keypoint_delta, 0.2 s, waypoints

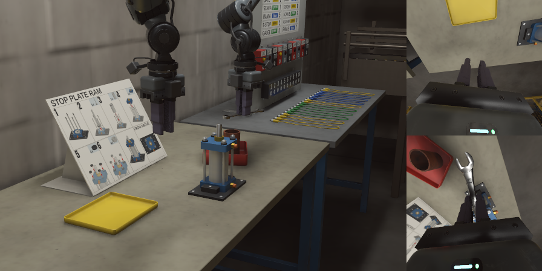R 125 350 1565, 0 100 0, 69 0 -73, 13. L -90 309 1194, 0 100 0, 71 0 70, 20. Base. Camera 564, 0 26 96, 100 -1 0

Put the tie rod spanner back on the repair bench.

R534539522502500493498500507 L501500500499501499499500499 B500500500
